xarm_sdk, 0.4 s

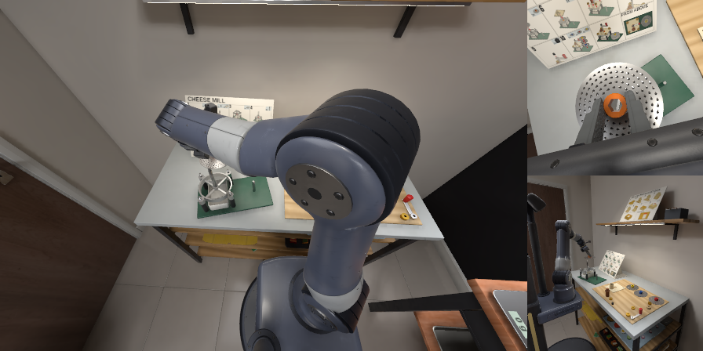R 438 331 268, 50 -5 -87, -10 -99 0, 28. Base. Camera 16 157 679, 62 2 -78, 3 -100 0
arm.set_servo_cartesian([438.0, 330.6, 267.8, 179.7, -30.1, -5.7])
arm.set_gripper_position(220)
base.move(0.0, 0.0, 0.0)

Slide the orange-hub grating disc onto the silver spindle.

arm.set_servo_cartesian([416.2, 362.8, 260.4, 179.8, -30.0, -4.9])
arm.set_gripper_position(0)
base.move(0.0, 0.1, 0.0)
